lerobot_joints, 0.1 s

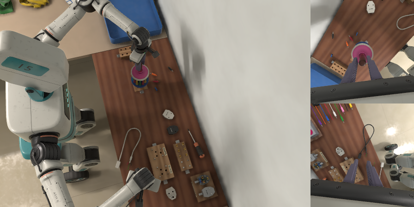R joints 125 74 -113 103 -78 99 -33, 411 -410 231, 0 1 -100, -88 48 0, 29. L joints 114 33 -105 87 -70 90 12, 500 171 237, 0 0 -100, -63 -78 0, 32. Torso joints 292. Base. Camera 366 -513 1514, 12 34 -93, 98 -19 6
{"right_j1.pos": 125.2, "right_j2.pos": 73.7, "right_j3.pos": -112.5, "right_j4.pos": 102.9, "right_j5.pos": -78.0, "right_j6.pos": 98.7, "right_j7.pos": -33.3, "right_grip.pos": 23, "left_j1.pos": 114.0, "left_j2.pos": 33.2, "left_j3.pos": -104.8, "left_j4.pos": 87.3, "left_j5.pos": -69.9, "left_j6.pos": 89.9, "left_j7.pos": 12.4, "left_grip.pos": 25, "t1.pos": 291.8, "forward.pos": 0.0, "left.pos": 0.0, "turn_left.pos": 0.0}

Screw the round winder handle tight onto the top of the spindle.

{"right_j1.pos": 125.2, "right_j2.pos": 73.7, "right_j3.pos": -112.5, "right_j4.pos": 102.8, "right_j5.pos": -78.0, "right_j6.pos": 98.8, "right_j7.pos": -33.3, "right_grip.pos": 23, "left_j1.pos": 116.6, "left_j2.pos": 32.7, "left_j3.pos": -108.5, "left_j4.pos": 87.6, "left_j5.pos": -67.6, "left_j6.pos": 87.7, "left_j7.pos": 39.8, "left_grip.pos": 25, "t1.pos": 291.3, "forward.pos": 0.0, "left.pos": 0.1, "turn_left.pos": 0.0}
